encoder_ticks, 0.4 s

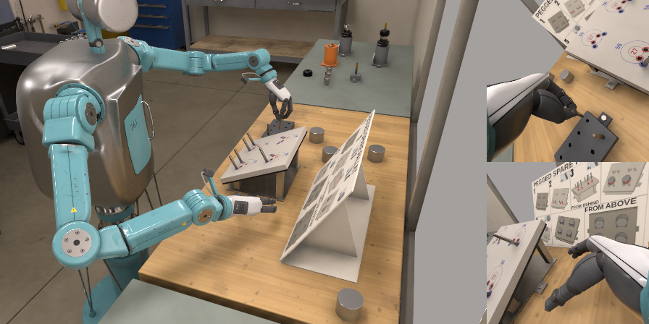R joints 14 51 -27 113 55 -29 65, 483 -174 917, 13 84 -53, 98 -19 -6, 96, tips 15 -12 123, 21 106 124, 4 106 125. L joints 63 47 -49 88 70 -66 -6, 584 259 973, 1 0 -100, -81 58 0, 0, tips 16 -40 124, 21 -50 125, 4 -54 126. Torso joints 323. Base. Camera 493 -1077 1620, -3 84 -53, 100 2 -3
2209,2629,1735,3336,2670,1714,2787,96,15,-12,123,21,106,124,4,106,125,2768,2582,1486,3046,2846,1298,1982,0,16,-40,124,21,-50,125,4,-54,126,323,0,0,2048

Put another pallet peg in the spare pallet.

2209,2629,1735,3335,2670,1714,2787,96,15,-12,123,21,106,124,4,106,125,2777,2568,1490,3236,2728,1276,2180,0,15,-45,123,21,-48,125,4,-51,124,323,0,0,2048
